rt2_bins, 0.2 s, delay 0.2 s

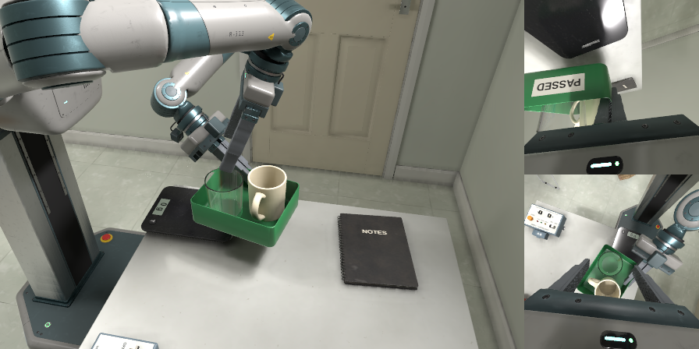R 568 -205 259, -37 -7 -93, -19 98 1, 104. L 595 -122 126, 76 -17 -62, 23 97 1, 3. Camera 754 -859 700, -15 79 -60, 98 19 0

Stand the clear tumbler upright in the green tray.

0 134 129 144 128 128 128 27 128 128 128 128 128 128 254
